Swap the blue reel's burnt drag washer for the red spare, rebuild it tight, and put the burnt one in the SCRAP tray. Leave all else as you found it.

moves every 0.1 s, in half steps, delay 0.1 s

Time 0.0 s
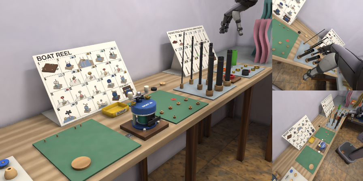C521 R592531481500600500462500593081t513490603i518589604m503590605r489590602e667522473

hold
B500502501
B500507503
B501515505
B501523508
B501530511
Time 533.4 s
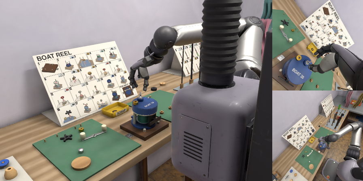C521 R501569442497600503426496568033t512516605i520562605m505562605r492534555e593527445

R502512495505500506500
R500512496
R499514498
R497514499
R498514501
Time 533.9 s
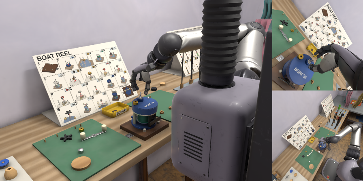C521 R501572442492599507427490567033t512516605i520562605m505562605r492534555e595530447

R498512501
R498512501
R496512500
R496514500
R496512500
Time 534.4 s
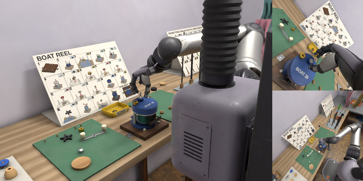C521 R501575442492599507427490567033t512516605i520562605m505562605r492534555e594531447

hold
hold
hold
Rt500503500i500498500m500498500
Rt500512500i500489500m500490500
Rt500504499i500498500m500499500
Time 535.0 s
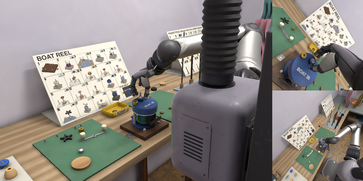C521 R501577442493599507427490567031t512518605i520562605m505561605r492534555e594531447

Rt500502500i500498500m500499500
Rt500504500i500495500m500495500
Rt500503500i500495500m500496500
Rt500504500i500494500m500495500
Rt500502499m500499499
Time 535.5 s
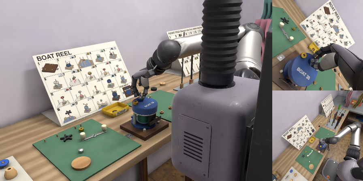C521 R501577442493599507427490567016t512525605i520553606m505554605r492534555e594531447

Rt501507498i499496499m500497499r500500499
Rt500501500i500499500m501500500r500500501
Rt500504499i500497499m500498500r500501500
Rt501508498i499495499m500496499r500500498
Rt500498500i500501500m500501500r500500501
Rt500502500i500499500m500499500r499500500
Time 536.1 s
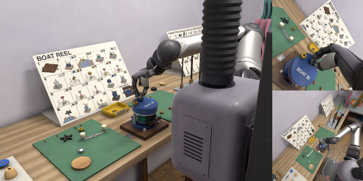C521 R501577442493599507427490567007t513531603i520548605m505551604r492534555e594531447

Rt499496502i501503501m500501502r500500502
Rm500500501
hold
Rt500499500i500501500
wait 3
Rt500498500i500503500m500502500
Rt500490500i500511500m500510500
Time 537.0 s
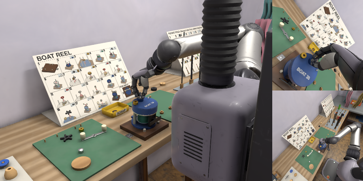C521 R501577442493599507427490567011t512528605i520550605m505551605r492534556e594531447

Rt500489500i500511500m500511500
hold
hold
hold
hold
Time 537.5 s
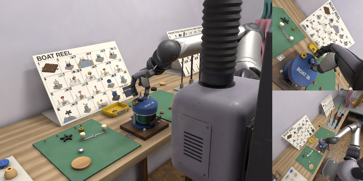C521 R501577442493599507427490567032t512517605i520562605m505562605r492534556e594531447

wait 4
R498498501498494496500
R498498501494488492500
R496498502490482489500
R496498502489480488500
R496498502493484490500
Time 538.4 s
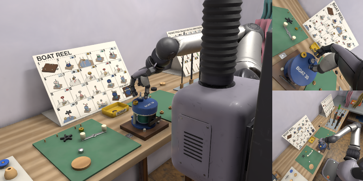C521 R501576442497600503422496562033t512517605i520562605m505562605r492534556e594532447

hold
hold
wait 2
R499502498
R499506498
R499510498
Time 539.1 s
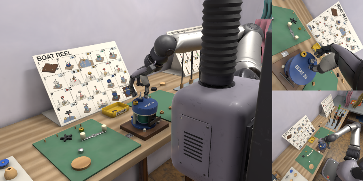C521 R501576443500600500418500558033t512517605i520562605m505562605r492534556e594532447

R499512498
R499512498
hold
hold
hold
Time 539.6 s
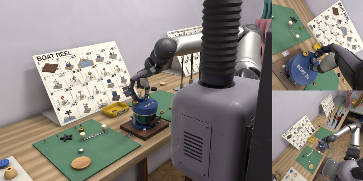C521 R501579443500600500418500558033t512517605i520562605m505562605r492534556e594532448

hold
Rt500507500i500493500m500493500
Ri500489500m500488500
Ri500492500
Rt500505500i500494500m500494500
Rt501504499i500499499m500500499r500500499
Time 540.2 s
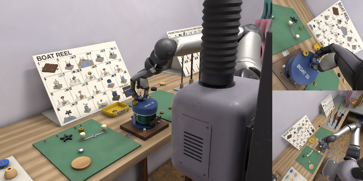C521 R501579443500600500418500558018t512522605i520553606m506553606r492534556e594532448

Rt501509498i499497499m500498498r500500498
Rt501514496i499495498m499495497r500500497
Rt501514496i499494498m499494497
Rt502515496i499493498m500492497r500500498
Rr500500498
Rm500493498r500500498
Rr500500498
hold
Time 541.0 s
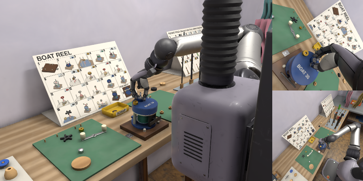C521 R501579443500600500418500558016t512524605i520552605m505553605r492534551e594532448

Rr500500498
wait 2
R500498500500506500500r500501498
R502498499501510502500
R504498498501512502500
R504498498503512501500
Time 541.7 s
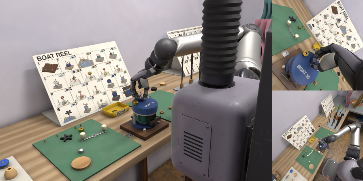C521 R501579443499600501420499560016t512524605i520552605m505553605r492535548e593532448

R504498498503512501500r499501499
R501498497500514500500
R501498497500514500500
R502498499500512500500
R502498499500508500500
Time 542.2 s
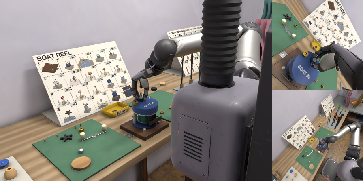C521 R501579443499600501427498568016t512525604i520552605m505553606r491536547e592530448

hold
hold
hold
R499498498500498500500
R498498496500494500500
R498498496500492500500
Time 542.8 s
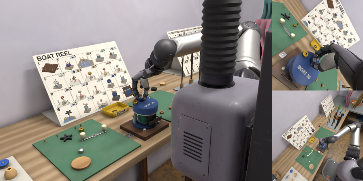C521 R502579443499600501428499569016t511525604i520552605m505554606r491536547e592530448

R497500499499494498500
R496500500
R495502503
R495502503498500496500
R495502503
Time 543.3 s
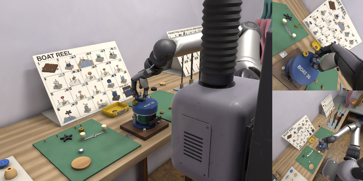C521 R501579443500600500425500567016t511525604i520552605m505554606r491536547e592530448

R496500502496500497500t504513496i498493498m500491496
R496500502
R496500502496500497500
R495500503
R495500503498500496500
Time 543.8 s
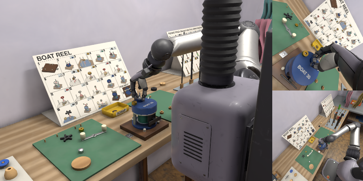C521 R500580444502600498425503566016t512525604i520553605m506553606r491536547e591530448

R496500502
R496500502498500496500
R496502502
R496500502497502499500
R496500502
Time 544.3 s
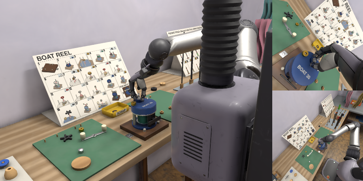C521 R499580445504600497425506566016t512524604i520552605m506553605r491536547e589529448

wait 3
Rt502508498i500497499m500497499
Rt500501500i500501500m500500501
Rt500499500i500502500m500502500
Rt500498500i500503500m500503500
Rt500497500i500504500m500504499
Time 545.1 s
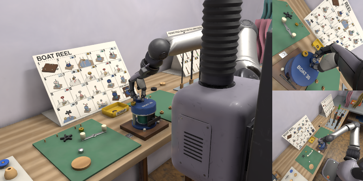C521 R499580445504600496426506567019t512522605i520553605m506553606r491536547e589529448

Rt500495500i500506500m500506500r500499502
Rr500499504
Rt501499500r500500505
Rr501499505
Rr501499504
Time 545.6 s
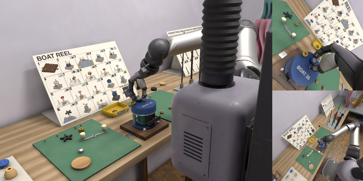C521 R499581445504600496426506567030t512517605i520559605m506560605r491535550e589529448

Rr500499504
hold
R499490498
R499476498
R501462497503492501500
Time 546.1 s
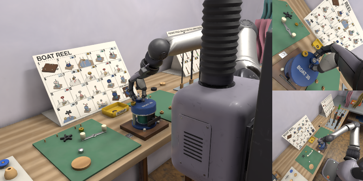C521 R499580445504600496426506567029t513518605i520560605m506560605r491534555e589528448

R503456496507480505500
R503462496509478509500
R501476497506484508500
hold
hold
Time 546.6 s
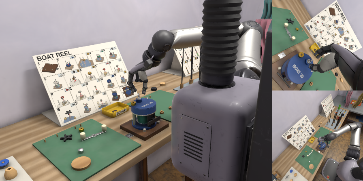C521 R500573445500600500419500559029t513518605i520560605m506560605r491534556e593530447

hold
hold
R489500483500486500500t500504500i500499500m499498500
R479502468499470498500t500509498i500496499m499496499r500500499
R473502455499460498500t500504500i500498500m500498500r501500500e481498507
R471502456500460500500t500499500
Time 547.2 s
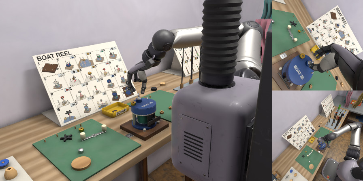C521 R498573443500600500414500552025t513521605i520559605m505558605r491534555e592529447

R480502470500472500500
R490500485t500498500
hold
hold
R499502498
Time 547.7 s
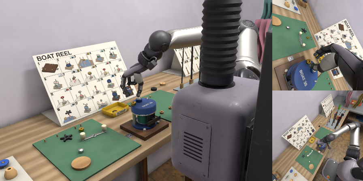C521 R495573437500600500406500535024t513521604i520558605m506558605r492534555e590529448

R498506496
R498512496
R499518498
R499522498
R499524498
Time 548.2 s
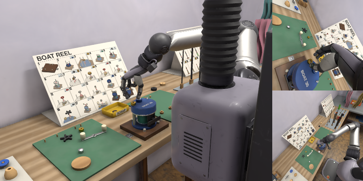C521 R495575437500600500406500535024t513521604i520558605m506558605r492534555e589529448

R499524498
R499524498
R499516498
hold
hold
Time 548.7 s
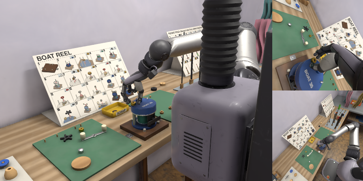C521 R495580437500600500406500535024t513521604i520558605m506558605r492534555e589530449

hold
R498500501t500504500i500496500m500495500
R498500501500498500500t500505500i500495500
Ri500495500m500494500
Rt500504500i500495500m500494500
Rt500499500i500495500m500494500
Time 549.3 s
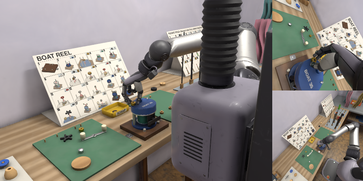C521 R495580437500600500406500534015t513525604i520553605m506552606r492534555e589531449

Ri500495500m500499500
Rt500506498i499498499m499497498
R499500498500502500500t501512496i499497498m499496497r499500498
R499500498500512500500t501512497
R499498498500524500500m500495498r500500497
R499498498500532500500t501509498
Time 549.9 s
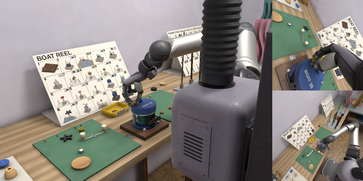C521 R494581437500600500407500536012t512526604i520550605m505550605r491534554e589531449

R499498498500534500500r500500498
R500498500501534502500r500500498
R500498500500532500500
R500498500502522499500r500500498
R497500499502512499500
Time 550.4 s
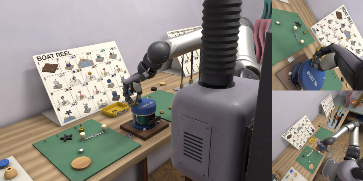C521 R495580437500600500418500558011t512527604i520551605m505550605r492534551e585526448

Rt502509498i499496499r500500498
hold
R499498498
R499498498500502500500t503509497r500501498
R499498498500512500500
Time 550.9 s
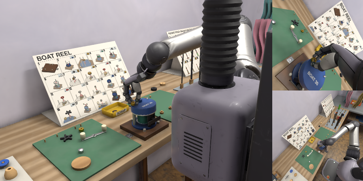C521 R495580437500600500421500562011t512526604i520550605m505550605r492534549e584524448

R499500498500522500500
R499500498500530500500e475484499
R499498498500532500500r500501500
R499498498500524500500
hold
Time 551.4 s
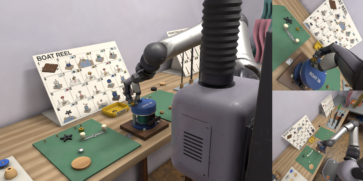C521 R495580437500600500433500575011t512527604i520550605m505550605r492535547e580522448

Rt504510497m500494497
Rt504512497i499495498
Rt504513496i499494498m499493497
Rt503510498i499496499m499494498
Rt501503499i500499500m500498499
Rt500499500i500501500m501501500
Rt500497500i500502500m501502500
Rt500497500i500504500m500503500
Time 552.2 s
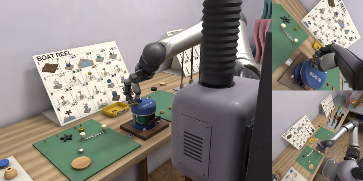C521 R495580437500600500436500577013t511526604i520551605m506552606r492536547e579521447

R499500498t500496500i500505500m500504500
Rt501496500i500506500m500506500r500499504
Rm500505500
Rr500499504
Rr500499504
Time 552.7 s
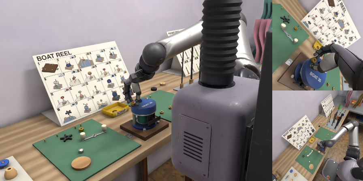C521 R495580437500600500436500577025t512521604i520558605m506558605r492535551e579521447

R499496498r500499504
R499484498
R497468499r500500502
R499458498
R495456498500498500500
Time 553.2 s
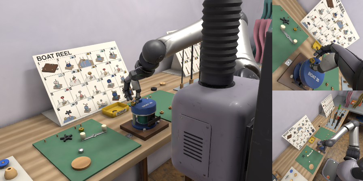C521 R494577437500600500436500577026t512520604i520558605m506559606r492534555e579520447

R475470499500486500500
R445488498500472500500
R419514499500462500500
R401532499500458500500e421506517
R392546499500456500500e409514519
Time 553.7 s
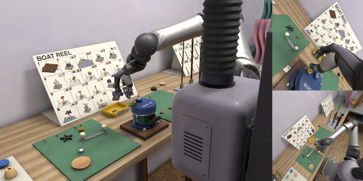C521 R485574437500600500424500565026t512520604i520558605m506559606r492534555e575518446

R389554498500456500500e403522517
R389560498501456502500e404528515
R392562499501456502500e407536511
R398560498501456502500e412542508
R409558497501456502500
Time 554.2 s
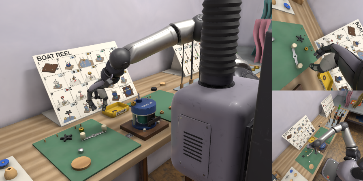C521 R461586437501600500407501537026t512520604i520558605m506559606r492534555e555522450

R425552498499458503500
R439548499499460503500
R455542500501472502500
R470536497
R483522497
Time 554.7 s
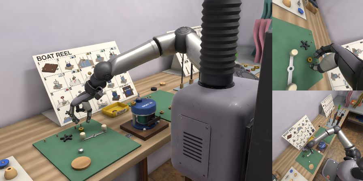C521 R447597437500600500401500510026t512520604i520558605m506559606r492534555e541532451

hold
hold
hold
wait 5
R500502500
R500506500
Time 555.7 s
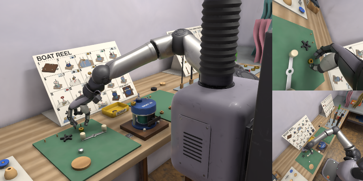C521 R445599436500600500400500509026t512520604i520558605m506559606r492534555e539533450

R500510500
R500514500
R499516498
R499516498
R499516498
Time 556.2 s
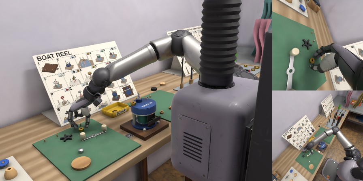C521 R445602437500600500400500509026t512520604i520558605m506559606r492534555e538534450

R499514498
R501510497
hold
hold
hold
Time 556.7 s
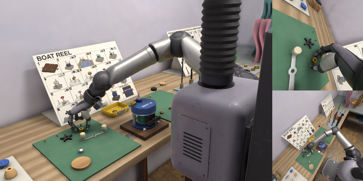C521 R445605437500600500400500509026t512520604i520558605m506559606r492534555e537535450

Rt501503500i500496500m500495500
Rt501510500i500490500m500494500
hold
Rt500503500i500495500m500494500
Rm499499500
Rt500504499i499497499m499497499r500500499
